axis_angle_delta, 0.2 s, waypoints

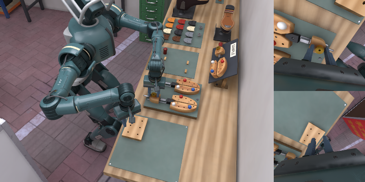R 393 -396 129, 0 0 -100, -67 -74 0, 26. L 440 -130 58, 1 0 -100, -98 -18 -1, 35. Base. Camera 651 -991 1058, -23 63 -74, 94 33 -1

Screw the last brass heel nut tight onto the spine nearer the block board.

right position: 0.0 0.0 0.1
left position: 0.0 0.0 0.1; rotation: 0.00 0.00 1.00 29.5
base: 0.0 0.0 0.0
